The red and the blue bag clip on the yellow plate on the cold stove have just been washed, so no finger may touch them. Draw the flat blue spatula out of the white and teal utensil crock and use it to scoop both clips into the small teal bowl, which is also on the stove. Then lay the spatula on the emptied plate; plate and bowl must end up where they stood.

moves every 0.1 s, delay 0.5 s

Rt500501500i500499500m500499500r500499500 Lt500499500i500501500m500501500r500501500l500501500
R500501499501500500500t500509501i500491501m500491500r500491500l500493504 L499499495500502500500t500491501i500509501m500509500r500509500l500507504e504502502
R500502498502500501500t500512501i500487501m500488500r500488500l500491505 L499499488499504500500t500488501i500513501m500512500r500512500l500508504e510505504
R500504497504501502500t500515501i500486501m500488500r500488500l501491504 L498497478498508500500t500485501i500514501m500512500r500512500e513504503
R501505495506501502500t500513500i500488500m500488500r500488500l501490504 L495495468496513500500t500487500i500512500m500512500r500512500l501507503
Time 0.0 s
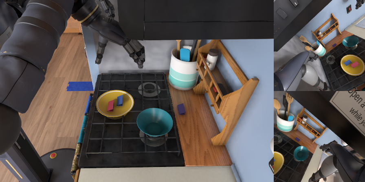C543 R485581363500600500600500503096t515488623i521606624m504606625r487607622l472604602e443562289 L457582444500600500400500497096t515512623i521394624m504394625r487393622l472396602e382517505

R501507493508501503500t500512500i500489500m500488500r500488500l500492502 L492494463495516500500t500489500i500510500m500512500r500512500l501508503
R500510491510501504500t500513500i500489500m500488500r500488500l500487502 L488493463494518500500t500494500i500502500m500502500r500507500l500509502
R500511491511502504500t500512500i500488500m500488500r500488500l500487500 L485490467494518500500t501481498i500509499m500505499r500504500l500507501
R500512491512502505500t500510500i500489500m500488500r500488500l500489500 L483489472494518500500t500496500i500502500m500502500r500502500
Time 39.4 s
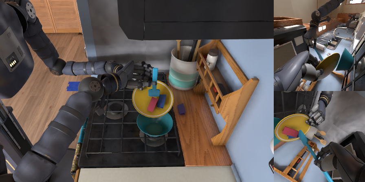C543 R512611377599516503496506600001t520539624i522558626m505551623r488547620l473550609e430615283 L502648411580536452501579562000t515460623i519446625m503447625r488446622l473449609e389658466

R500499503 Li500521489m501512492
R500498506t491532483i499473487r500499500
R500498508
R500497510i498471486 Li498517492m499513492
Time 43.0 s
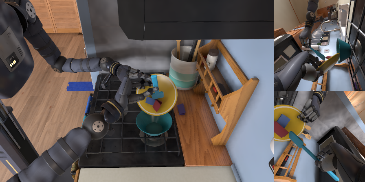C543 R512608366598491519479474594002t516539624i521557626m504553625r488549621l473550609e412627279 L504643409593529478505551586000t514461624i522446625m504448624r487446621l473449609e391656471

R500499489t495534483i497478489r501491495 Lt500470485i496515493m501510494
R500499489 Li498516492m503507496
R501499488 Li500519490m502508495r501504498
R501499489 Li501521489m501509495
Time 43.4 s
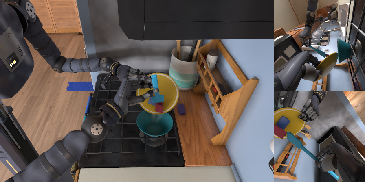C543 R511607362598491519479474594002t516538625i522555626m504554626r488550621l473550609e411625277 L504642409593529478504550586000t515461624i523446625m505448624r487447620l473449609e391657471

R500500493i497479490r503490495 Li500520490m500510494
Li499517491
hold
Ri499477488r501491495 Li499518491
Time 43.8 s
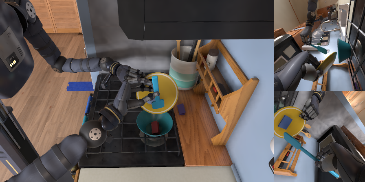C543 R512606358598491519479474594002t515537625i523555625m504553626r487550621l473550609e409622274 L504642409593529478505551586000t514461624i519446625m505449624r488449619l473449609e391657471

Li501521490r500503498
Li500519491m501509495
R500500501501501500500 Li498515493
R500500502502503501500 L501499499501499499500t501470485i499517491
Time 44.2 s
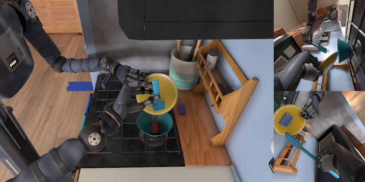C543 R512606355598491519479474594002t515537625i520555625m504553626r489550621l473550609e408621273 L504642409593529478504551586000t514461624i519447624m504449623r488448620l473449609e391657471

R499500504504506503500 L503499498502499498500i498516492m499510494
R499500506506510504500 L505499496503499498500i497514493m499511493
R498501507507513505500 L505499495503499497500i499518491m500510494
R498502507507515506500 L506498494503498497500t502470485m501509495
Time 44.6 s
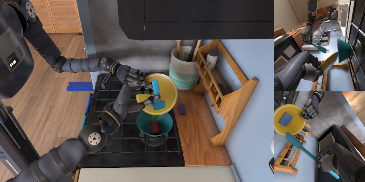C543 R512606355598491519480474594002t515537625i521555625m504553625r489550621l473550609e408622273 L504642409593529478504551586000t514462624i521447625m505449623r488447619l473449609e391657471

R499502507507515507500 L506499494504498497500
R499501508508515507500 L505499495504498497500i498517492m500510494
R499501508508515506500 L505499496503499497500
R499502509507514506500 L503499497502499498500i497515493
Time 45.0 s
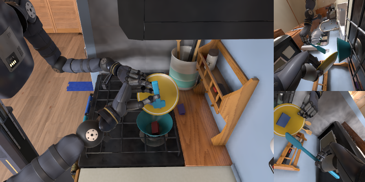C543 R512607357600495507492466594002t515537625i521555625m504553625r489550621l473550609e405634283 L506642408594528480504547588000t514461624i520447625m504449623r488448619l473449609e392657470

R500503512505510505500 L502499498t501468485i495509496
R501503515503506503500t497534483i498478489m500497498r501491494
R501505516501503501500e500505524 Li497513494m499511494
R501505516e501502515 Lt501470485i498518491
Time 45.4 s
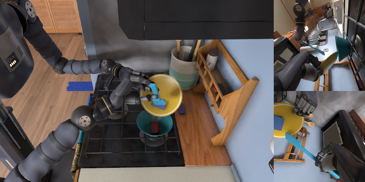C543 R511608359598507483519455587002t515537625i521555625m504553625r489550621l473550609e402651305 L509642405596524485504542591000t515462624i525448624m506448624r487446620l473449609e394657467

R501504514i497480490r500492495e501502511 L499500500
R501503510e501501509 Lt501471486i499520490
R500502507e500501506 Li501522489
Re500500502
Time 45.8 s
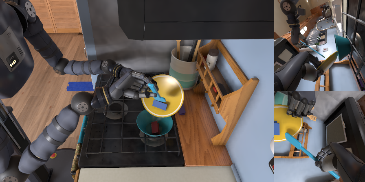C543 R511610364595513473530452583002t515537625i522555625m504553625r489550620l473550609e401656322 L509642405596524485504541591000t515460624i522445625m506448624r488447619l473449609e395657466

Li499520490r501502499
hold
Lt501470485i499518491
R501501501501501501500 Li498516493m499511493
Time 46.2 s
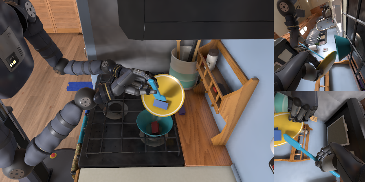C543 R512612369595513473530452583002t515537625i522555625m504554625r488551620l473550609e402657326 L509642405596524485504541591000t515461624i519446625m506448624r488448619l473449609e395657466

R503503502503502503500e502500507
R504506502504503504500e503500509
R505508502504504504500e502500510 Lt500467484i494506497m499510494
R503509500503503504500e500501506 Li494504498
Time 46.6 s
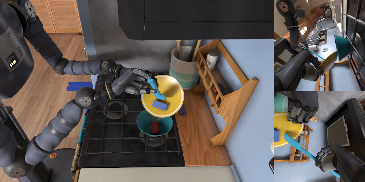C543 R512612369595513473530452583002t515537625i522555625m504554625r488551620l473550609e401657326 L509642405596524485504541591000t516461624i522447624m506448624r488447620l473449609e395657466

R499508497e497500497 Li495508496m500508495
R497507493e495500489 Lt501469485i497517492m502506497
R496505492e496500486 Lt500471486i497520490
R496503491e497500486 Li495517492m502508496
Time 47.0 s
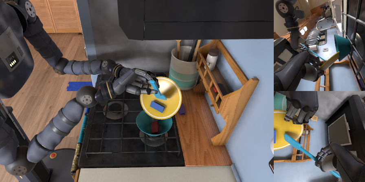C543 R513614370594519470535450579002t515537625i522555625m504554625r488551620l473550609e402657329 L509642405596524485504541591000t516463624i527450624m505449623r488446620l473449609e395657466

R495500490e497499488 Lt500469485i494511495m501510495
R495498490e496499488 Li498517492
R495498490e496499489 Lt501472485i500522489
R495498489e496499489
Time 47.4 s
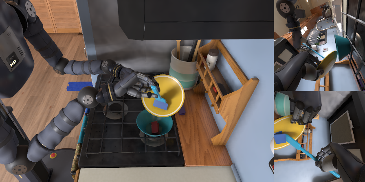C543 R513618368592522469538450578002t515537625i522555625m504554625r488551620l473550609e401657326 L509642405596524485504541591000t517461624i526447625m503447624r488446620l473449609e395657466

R495500489e495499490 Lt500473486i502524487
R495502489e493499490 Li499521489m502508495r500502499
R495503489e492499490 Lt499471486i498519491
R495503489e492499491 Li498517491
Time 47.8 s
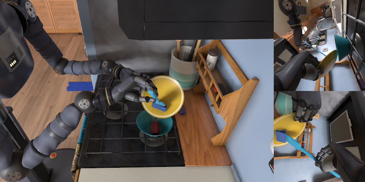C543 R511618364593522469538450578002t515537625i522555625m504554625r488550620l473550609e399656321 L509642405596524485504541591000t516459624i517446625m502447624r488447619l473449609e395657466

R496504490t498534483i497479489r502491495e492500492
R497503494e495500495 Lt498470485i497515492m502509495
Re498500498
Ri496481490r500491495
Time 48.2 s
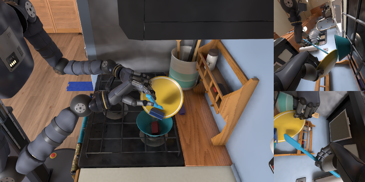C543 R509618359593522469538450578002t515537625i522555625m504554625r488551620l473550609e396656316 L509642405596524485504541591000t517461624i522447625m503448624r488447619l473449609e395657466

Lt497470485i495512494m501511494
hold
Li496514494
R499498497 L500499501499500500500i498519491r500502499
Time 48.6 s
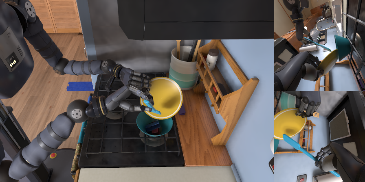C543 R508619356593522469538450578002t515537625i523554625m504554625r489551620l473550609e394656314 L509642405596524485504541591000t517461624i524447624m503448624r488447620l473449609e395657466

R499496494501500501500t499535483i496482491r503490494 L501498502497501501500
R498493489503500502500 L502496505494501503500
R497489484505500503500 L503494508490502506500t497471486i497517492
R495487480505500503500i499479489r500493496 L503493510487502507500
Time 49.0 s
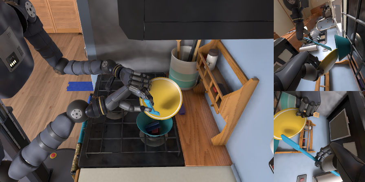C543 R508619356592522469538450578002t515536625i524553625m504553625r487551620l473550609e394656314 L509642405596524485504541591000t517460623i521446625m503448624r488448619l473449609e395657466

R494487479506500504500 L503493510486502508500
R494491481507499505500 L501495509485502509500t496470485i496514493r500502500
R494497484508499505500 L499496509484502509500
R494504488509499506500 L495498510483501509500
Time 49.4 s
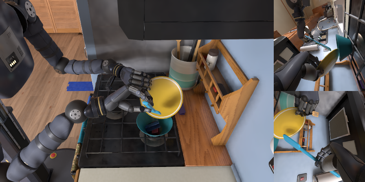C543 R507618352592525469539449576002t515536625i520554625m504553625r489549619l473550609e395654309 L510641406595526483503547588000t517460624i523447625m503448624r488447619l473449609e396656468

R494508490510499507500 L490500512484501509500i496515493r501503499
R493510492510500507500 L481503513484501508500
R493511493510500507500 L472504514485500508500i499519490m502511493
R493511492510499507500 L465508514486500508500t499472486i503524488
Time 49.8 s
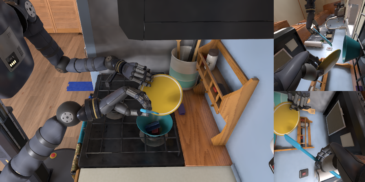C543 R505613344590533473542444572002t515536625i521554625m504553625r487550619l473550609e394651300 L511639410590533473499565576000t516461624i524448624m503448624r487447620l473449609e396656469

R493511492510499507500 L462510513487499506500
R493511492510499507500 L459513511489499504500i500521489m502510494e452502494
R493511491510499507500 L457515508491499503500e451498496
R494512492510499507500 L458516507493499503500t498470485i499519490e453495496
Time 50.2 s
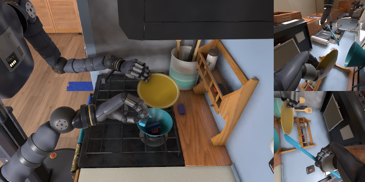C543 R502618340587546480547438563002t515536625i521554625m504553625r487550619l473550609e390650298 L504640415585537463490581558000t514460624i516446625m503448624r488448620l473449609e386658468

R494512492510499507500 L461516507495499503500e457492497
R494512492510499507500 L466516506497500503500e463491497
R494511491510499507500 L471516505499500503500i498517491e469491496
R494511492510499507500 L475515505500500504500
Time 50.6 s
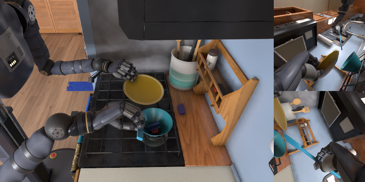C543 R499624337581558490554434553002t514536625i521554625m504553625r487550619l473550609e385649294 L485645421582538457481589542000t515461624i521447625m502448624r488447620l473449609e366658467

R494511492510500507500 L477514505500499504500
R495509493508500506500t500535483i498479490 L481512504500499504500
R497506495506500504500 L487509503e488494505
R499504498503499502500 L493505502500500501500e495496508
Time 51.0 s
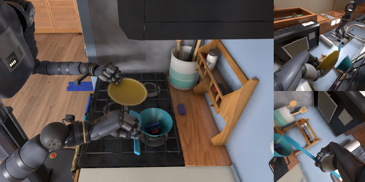C543 R496629334575566500559433545002t514536625i521554625m504553625r487550619l473550609e381646290 L471651423581539456477590537000t515461624i522447625m502448624r488447620l473449609e349655465

R500502500 Le498498504
hold
hold
hold
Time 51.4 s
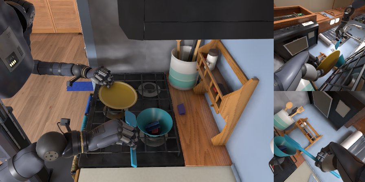C543 R493633331569572509565433537002t515536625i521554625m504553625r487550619l473550609e377644287 L462657425579543457472588537000t515461624i523448624m502448624r488447620l473449609e341651465

R499500503 L500501500500500501500
R498502506501499501500 L499504499
R496504512502498502500 L498506498500500502500
R495505516503498502500 L498508497501500503500
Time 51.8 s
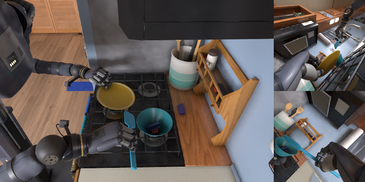C543 R493634331568573511565433536002t515536625i522554625m504553625r487550619l473550609e377643286 L461658426579544457471588537000t515461624i523448624m502448624r488447620l473449609e340651467

R494506518503497502500 L498510497501500504500
R494506519503497502500 L498511498501499506500
R494507521503497503500 L499510498501499507500
R494507521503497503500 L499509498501499508500
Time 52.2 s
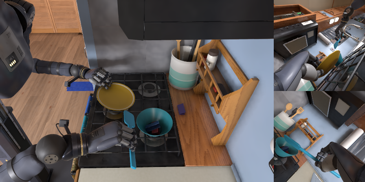C543 R493635333567573512566434536002t515536625i522554625m504553625r487550619l473550609e377644287 L461659425578545457470588537000t515461624i523448624m502448624r488447620l473449609e340651467

R494507521503496503500 L500508499501499508500
R494507520503496503500 L501507499502499509500
R494507520504497503500 L502506499502499511500
R494507520504497503500t501535483i498479489m500498500 L502506499502499512500t499468484i497515493
